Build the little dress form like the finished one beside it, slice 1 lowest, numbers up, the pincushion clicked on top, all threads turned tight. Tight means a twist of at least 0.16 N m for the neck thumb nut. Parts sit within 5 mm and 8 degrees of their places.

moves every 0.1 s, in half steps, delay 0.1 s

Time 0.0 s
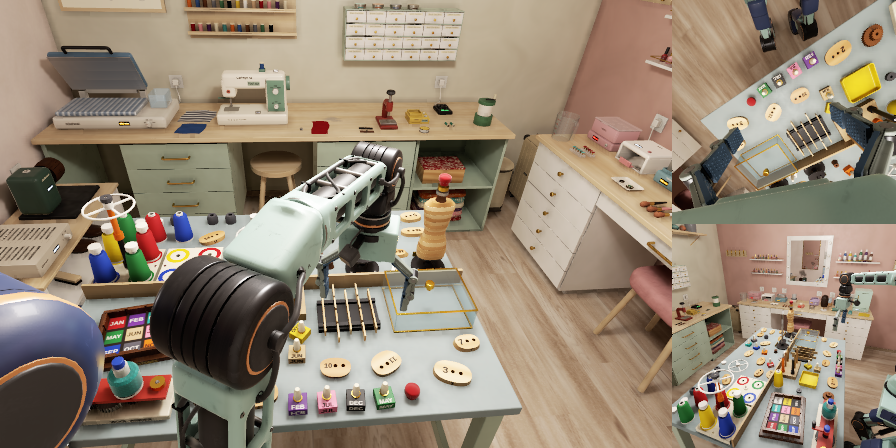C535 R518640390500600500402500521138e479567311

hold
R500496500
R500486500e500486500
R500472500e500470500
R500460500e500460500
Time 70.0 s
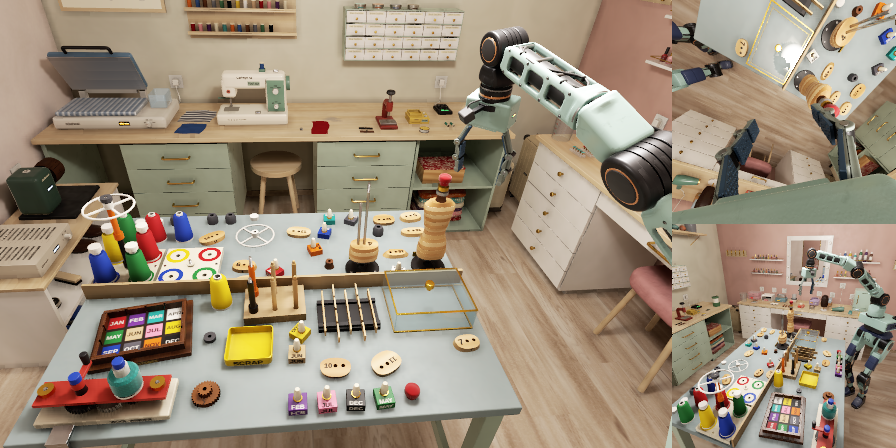C535 R588609467509599511422500563092e616566383

B502463556
B502462557
B502462559
B502461560
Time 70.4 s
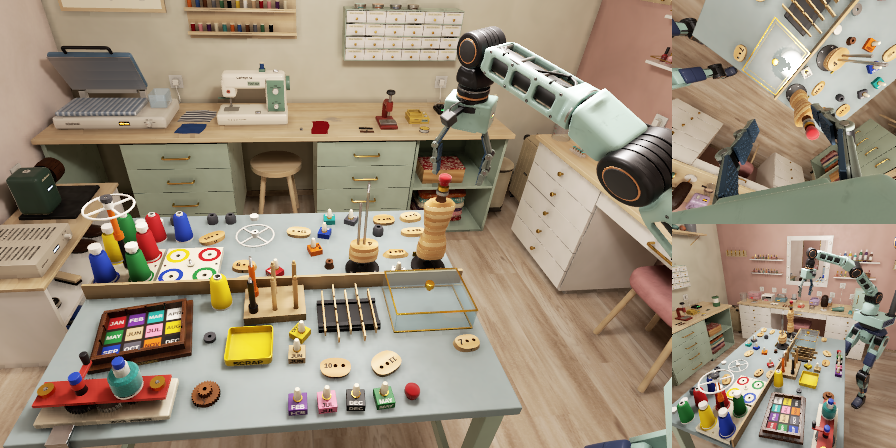C535 R574609465507599512413500549092e616566386

B502461559
B502461559
B502463557
B502462558
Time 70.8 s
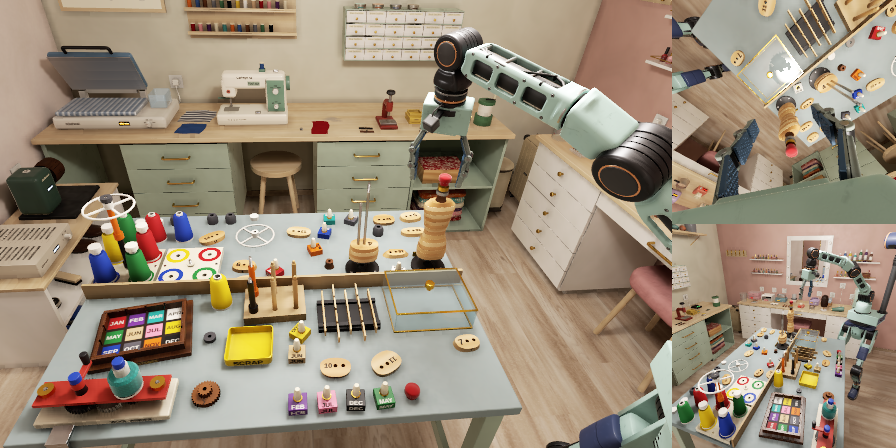C535 R561609460505599513405500533092e616566390

B502464555
B502465553
B502466552
B502468549
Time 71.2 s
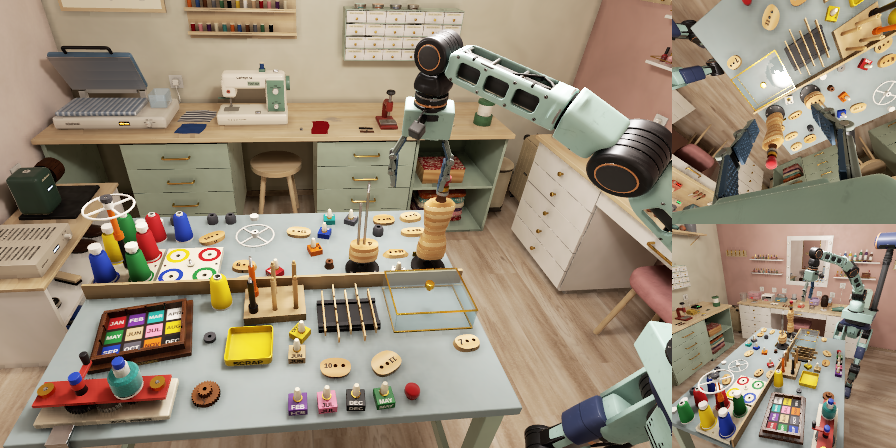C535 R548609453502599514401500516092e615566393

B501470546
B501473542
B501475538
B501478534
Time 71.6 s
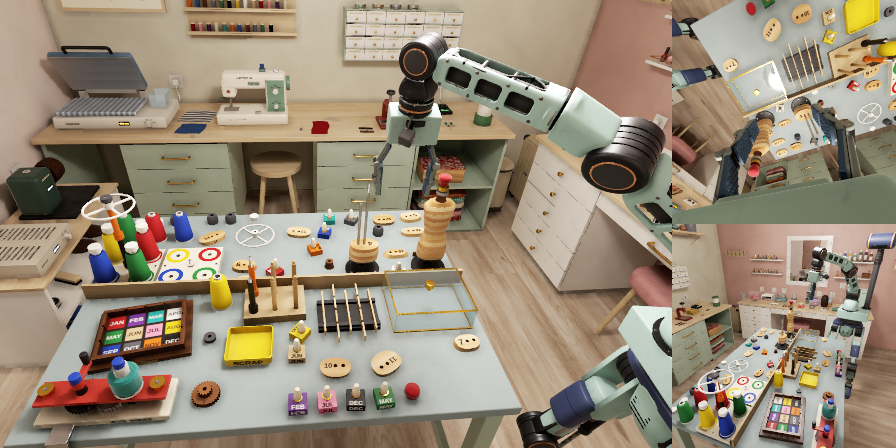C535 R540609445500599514400500502092e613566395

B500480529
B500484525
B500487521
B500490515
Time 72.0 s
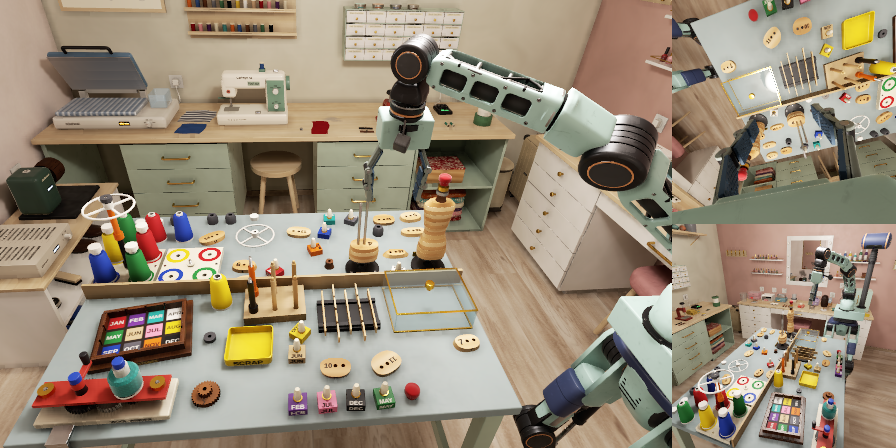C535 R534609440499599514400500493092e612566397

B500493510
hold
hold
hold
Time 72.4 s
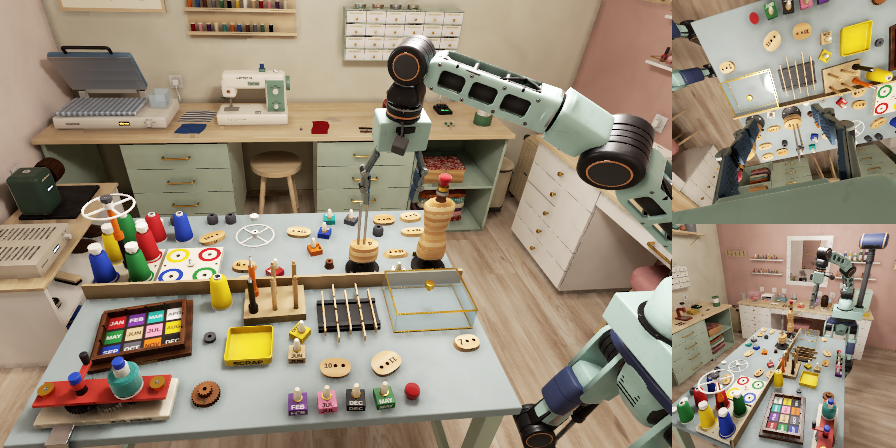C535 R532609438498599514401500489092e612566398

B500499500
B500496501
B501493501
B502489500
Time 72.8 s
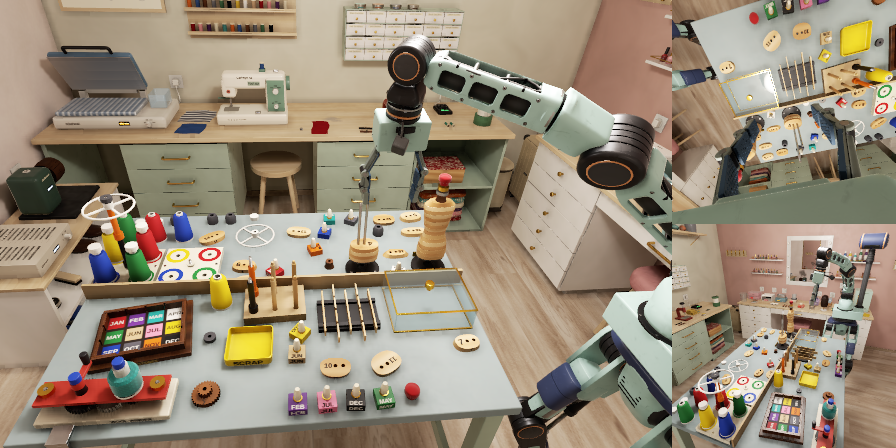C535 R532609438498599514401500489092e612565398

B502486500
B502483500
B503480500
B503478500
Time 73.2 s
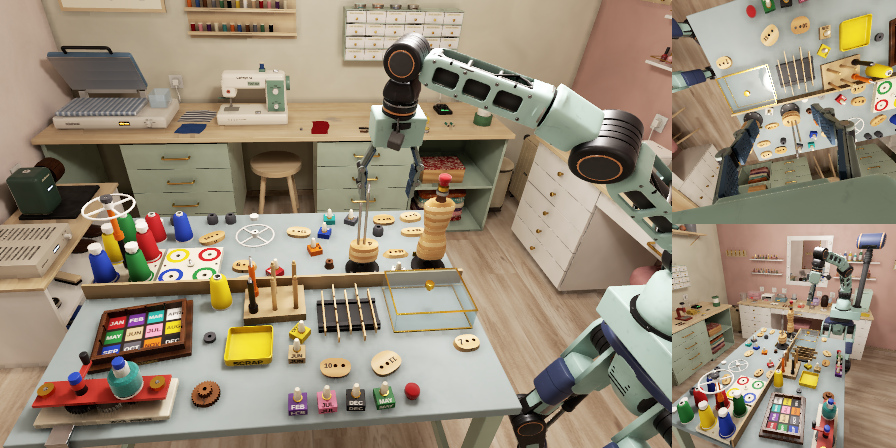C535 R531609444498599514401500489092e611565404

B503475501
B504472501
B505469501
B505468500
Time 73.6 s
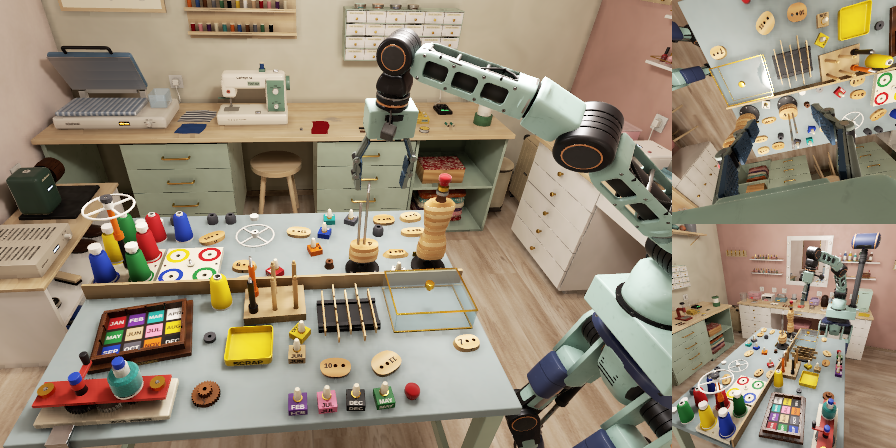C535 R529609454498599514401500489092e608565414

B504466500
B505464500
B505463501
B505462501
